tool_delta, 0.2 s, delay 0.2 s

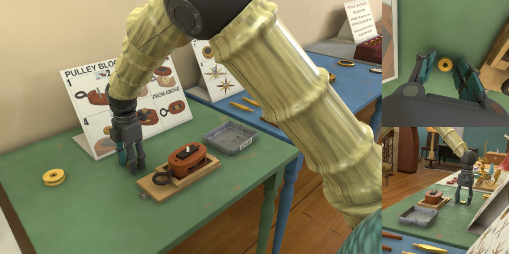R -189 548 740, 0 100 0, 67 0 -74, 51. Camera 569, -1 50 87, 100 1 0

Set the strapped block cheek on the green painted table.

R501500499500500500540
